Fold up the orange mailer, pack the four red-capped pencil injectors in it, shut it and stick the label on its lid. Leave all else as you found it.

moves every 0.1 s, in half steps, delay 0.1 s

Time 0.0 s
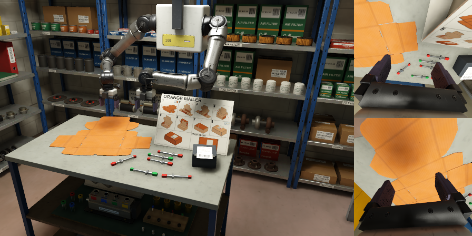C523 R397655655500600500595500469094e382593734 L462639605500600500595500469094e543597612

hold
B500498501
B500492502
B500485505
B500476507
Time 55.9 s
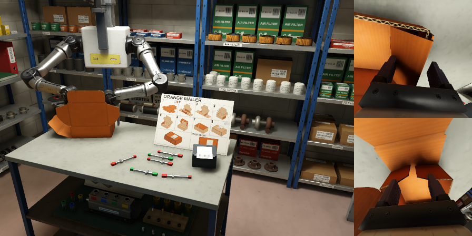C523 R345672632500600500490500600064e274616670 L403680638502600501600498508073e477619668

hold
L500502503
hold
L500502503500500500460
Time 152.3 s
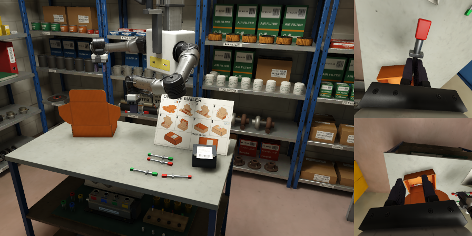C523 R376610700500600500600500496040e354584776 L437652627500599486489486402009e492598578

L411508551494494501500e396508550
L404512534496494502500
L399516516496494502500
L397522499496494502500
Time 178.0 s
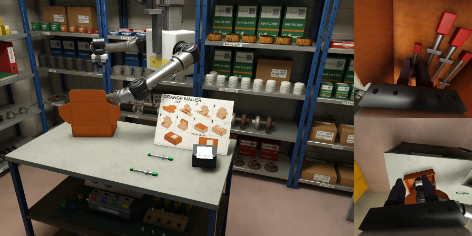C523 R376610700500600500600500496040e354584776 L375689645500599513503513401017e450615621

L501458496494500501500
L499432494490500500500
L498420496488500499500
L499418504488500499500
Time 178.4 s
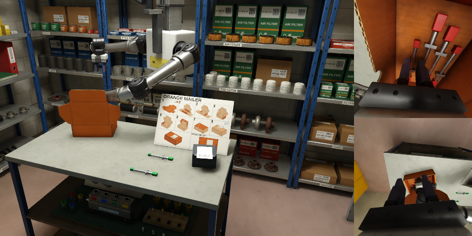C523 R376610700500600500600500496040e354584776 L376681644500600509503509400017e451612617

L501418506488500499500
L500436503490500500500
L500468500
L500494500498500499500
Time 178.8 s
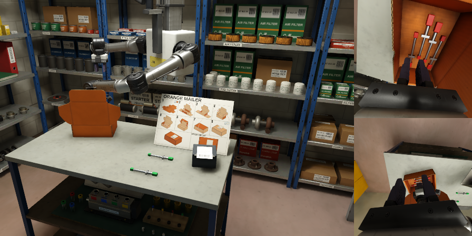C523 R376610700500600500600500496040e354584776 L375665645499600501503501400017e450603613

hold
hold
R500496500 L500496500e498490499
R500486500e500484500 L500484500e498478499
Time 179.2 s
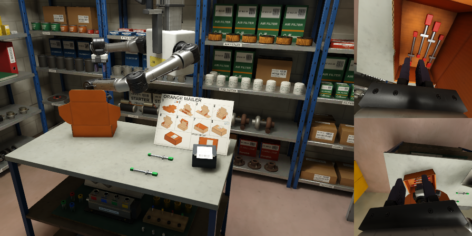C523 R376610700500600500600500496040e354584776 L376664645500600500503500400017e449602613

R500470500e500470500 L500468500e498466499
R498454499e498458499 L500456500e501458498
R500444500e500452497 L500446500e500452497
R500448500e498454499 L500448500e500452497
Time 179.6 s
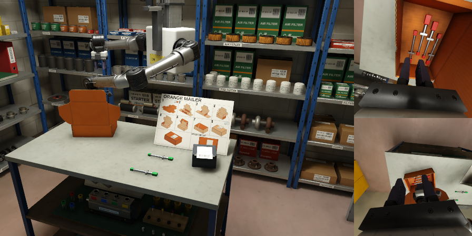C523 R376604700500600500600500496040e354579776 L376658645500600500503500400017e449596612

R500460500e500460500 L500458500e500458500
R500460500e500460500 L500460500e500460500
R500460500e500460500 L500460500e500460500
R500462500e500460500 L500462500e500460500
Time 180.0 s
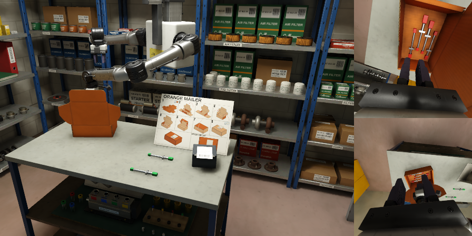C523 R376594700500600500600500496040e354569776 L376648645500600500503500400017e449587612

R500462500e500460500 L500462500e500460500
R500466500e502462501 L500466500e500464503
R500478500e502470504 L500478500e499470504
Le500486503
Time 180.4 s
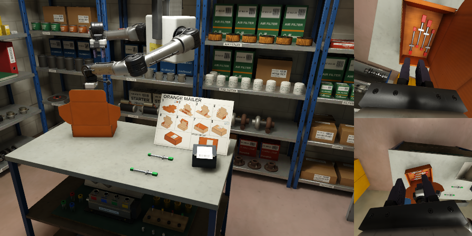C523 R376585700500600500600500496040e354561776 L375640645500600500503500400017e449578612

R502500501 L502500501
hold
hold
hold
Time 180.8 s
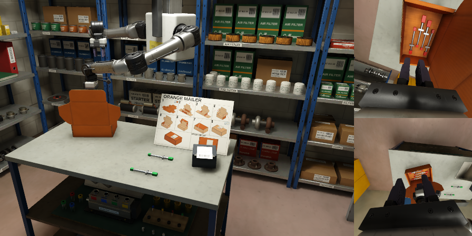C523 R376585700500600500600500496040e354559776 L376639645500600500503500400017e449577613

B501498501
B504494505
B508487510
B512479516
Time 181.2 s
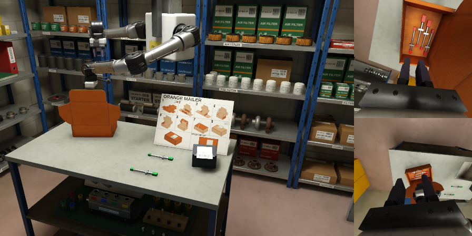C523 R375585700500600500600500497040e353559776 L375639645500600500503500400017e448576613

B516471521
B519463527
B521456531
B524451535
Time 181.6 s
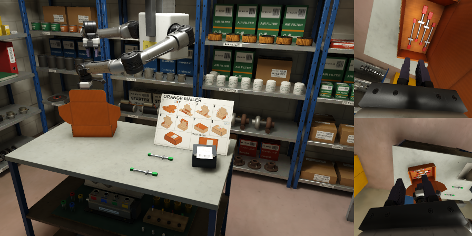C523 R363585697500600500600500502040e337559772 L367639642500600500509500400017e442576614

B525446539
B525440542
B524436544
B523433545
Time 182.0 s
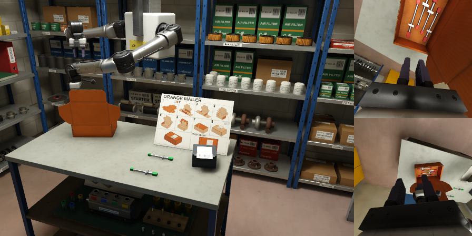C523 R343585692500600500599500514040e308559763 L352639637500600500520500402017e430576619

B522432546
B519431546
B516432545
B514434543
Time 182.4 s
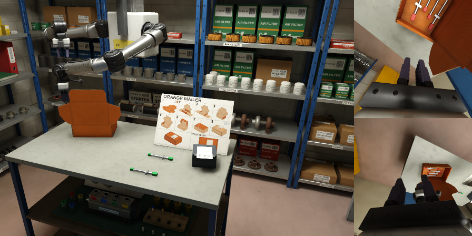C523 R319584687500600500596500527040e275559753 L336639634500600500533500406017e416576626

B511437541
B507441538
B505447535
B504454530
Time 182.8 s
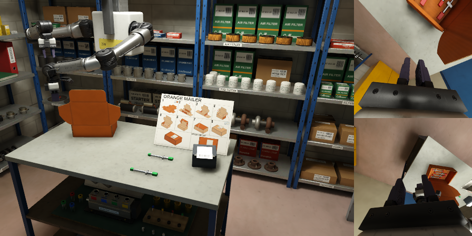C523 R299584683500600500592500539040e248559743 L322639633500600500545500411017e403576634

B502461526
B501469521
B501477515
B500486509
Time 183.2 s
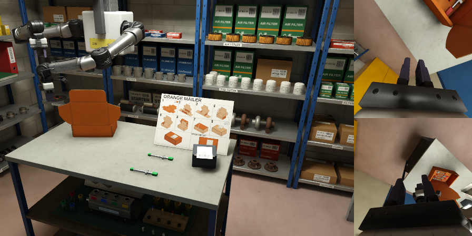C523 R288584681500600500589500546040e232559736 L315639633500600500552500414017e395576640

L501500498 B499494504
hold
hold
hold
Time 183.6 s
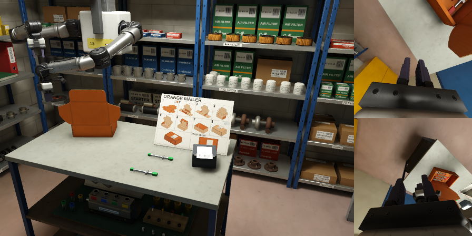C523 R286585681500600500588500547040e229559735 L314639633500600500553500415017e393576642

hold
hold
hold
R525522469500484500490 L521476505500506500513
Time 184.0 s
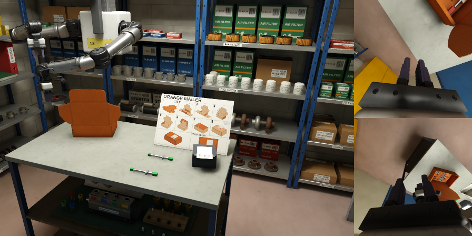C523 R286584680500600500588500547040e229559735 L314639632500600500553500415017e393576642

R552546436501470498500e526516420 L546456511502510501500
R566558417501462498500e539520402 L578462512502512501500
R561556420503462500500 L596484521503514500500
R561558423503462500500 L606498528503514500500
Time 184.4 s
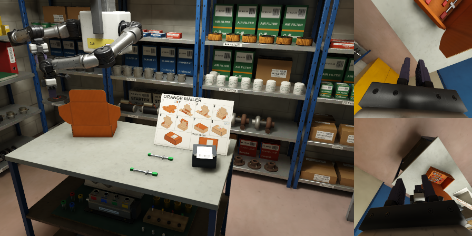C523 R296594667501600501576499565031e236564717 L325632635499600500547501412018e409574635

R562556422501462498500 L610502526503512500500
R562556422501462498500 L611500524503512500500e607494486
R562556422501462498500 L610500526503514500500
R562556422501462498500 L610502526503514500500
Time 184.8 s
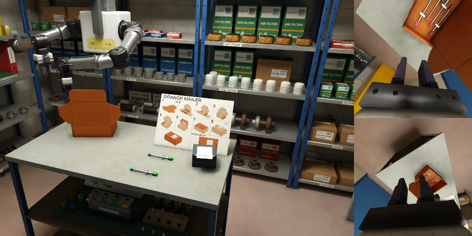C523 R307604653501600504558497581030e245570704 L345632640499600502539502408030e426574633

R561556420501464498500 L612502527503514500500
R561556420501464498500 L612502527503512500500
R561556420500462500500 L608500525503512500500
R562556422500462500500 L604500514503514500500e601482522
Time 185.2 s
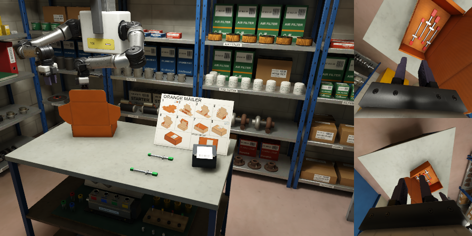C523 R322617634501600506531494595030e264576686 L371632646499600503529503404030e454572635

R561556420501462498500 L599500503503514500500e595476525
R561556420501462498500 L593500484503512500500
R556550427500466497500 L588500468502512501500
R536532454498478499500 L581502447502512501500
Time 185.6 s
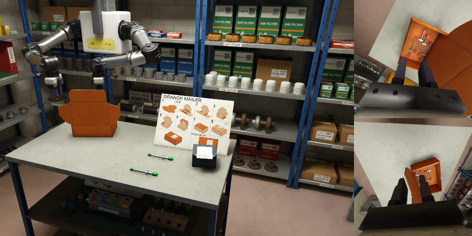C523 R333628620500600507507493600030e279578678 L389632646500600505521505402030e469568639

R511512481 L575502431503514500500
L567500418502514501500
L567498412500512500500
L569500412500512500500e528480516
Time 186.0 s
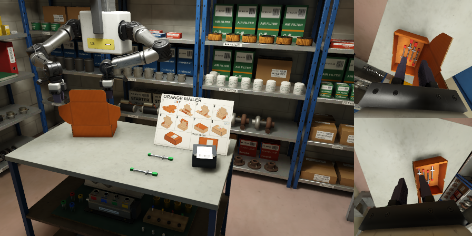C523 R337632614499600507497493600030e287579674 L405632632499600506511506401030e483564646

L565500418502512501500e519484511
L541500448500508500500e511488505
hold
hold
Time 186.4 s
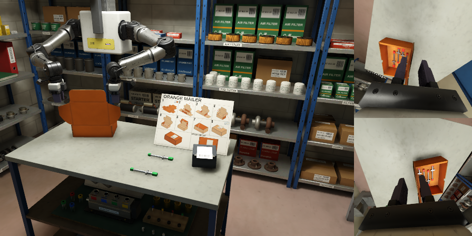C523 R338632613500600506497494600030e287579674 L418632616500600507503507400030e487560648

L499500502500500500500
hold
hold
R500544507497502500500 L499544509496498499500
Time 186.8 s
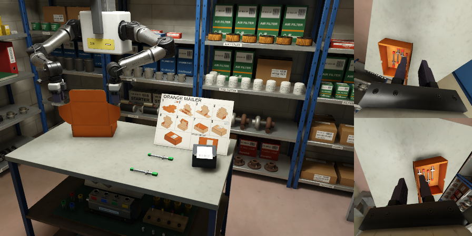C523 R337632614500600507497493600030e287579674 L418632616500600507503507400030e487560648

R499584514494504501500e500536517 L498582516493494500500
R500580517496504499500 L499580519
R499544504 L500544507
R499516494 L501516496
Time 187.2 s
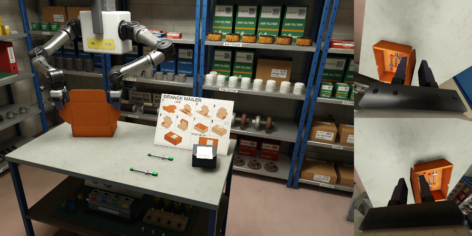C523 R337644616500600504499496600030e287584677 L418645619500600504506504400030e486566649

hold
hold
hold
hold
